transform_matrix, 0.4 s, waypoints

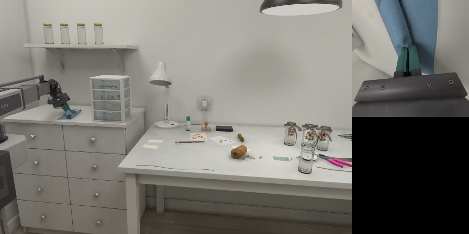R 777 113 35, 10 -47 -88, -18 86 -48, 2. Base. Camera -678 -802 397, 96 14 -25, 14 -99 1
matrix: -0.978 -0.182 0.100 0.777 -0.208 0.856 -0.473 0.113 0.000 -0.484 -0.875 0.035; gripper: 0.002
base: 0.000 0.000 0.000

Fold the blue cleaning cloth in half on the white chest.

matrix: -0.978 -0.183 0.100 0.777 -0.209 0.857 -0.471 0.114 0.000 -0.482 -0.876 0.035; gripper: 0.030
